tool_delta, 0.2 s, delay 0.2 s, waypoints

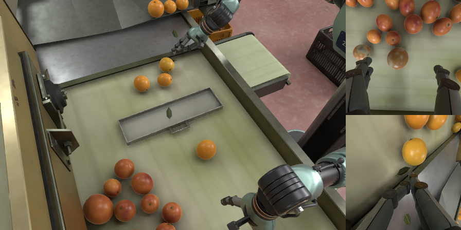R 32 820 923, -67 74 -5, -74 -67 -4, 0, tips 0 19 141, 12 20 157, -12 23 158. L 169 717 161, -14 99 -7, -42 0 91, 126, tips 0 75 145, 12 -74 147, -12 -74 147. Camera 874, 0 82 58, 100 0 0

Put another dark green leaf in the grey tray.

R504494514501509496500t500517485i500494499m500496500 L501500500
